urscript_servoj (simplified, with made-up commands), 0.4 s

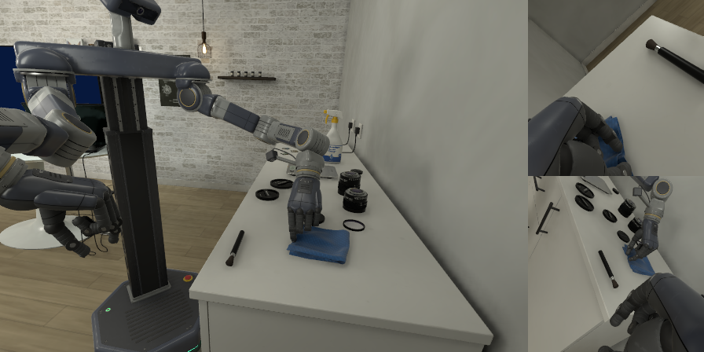R joints -1 78 46 31 1 -114 -101, 618 -166 119, -1 18 -98, -7 98 18, 13, tips 15 27 124, 15 67 126, 7 44 74, -10 40 66, -22 39 60. L joints 39 70 -73 53 90 -63 -45, 642 230 17, 0 0 -100, -64 77 0, 4, tips 15 -35 124, 16 -65 125, 7 -44 70, -10 -41 62, -22 -40 56. Torso joints 549. Camera 1041 -164 346, -77 56 -31, 58 81 3
right: servoj([-0.0103, 1.3600, 0.8110, 0.5350, 0.0177, -1.9979, -1.7607])
right: rq_move(220)
right: set_thumb([0.015, 0.027, 0.124])
right: set_index([0.015, 0.067, 0.126])
right: set_middle([0.007, 0.044, 0.074])
right: set_ring([-0.010, 0.040, 0.066])
right: set_little([-0.022, 0.039, 0.060])
left: servoj([0.6778, 1.2289, -1.2785, 0.9234, 1.5642, -1.0965, -0.7874])
left: rq_move(245)
left: set_thumb([0.015, -0.035, 0.124])
left: set_index([0.016, -0.065, 0.125])
left: set_middle([0.007, -0.044, 0.070])
left: set_ring([-0.010, -0.041, 0.062])
left: set_little([-0.022, -0.040, 0.056])
set_torso([0.549])

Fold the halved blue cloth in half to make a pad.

right: rq_move(221)
right: set_index([0.015, 0.066, 0.126])
right: set_little([-0.021, 0.040, 0.059])
left: servoj([0.6770, 1.2324, -1.2762, 0.9219, 1.5648, -1.1009, -0.7867])
left: rq_move(243)
left: set_thumb([0.016, -0.036, 0.123])
left: set_index([0.016, -0.066, 0.126])
left: set_middle([0.007, -0.044, 0.072])
left: set_ring([-0.010, -0.041, 0.064])
left: set_little([-0.021, -0.039, 0.058])
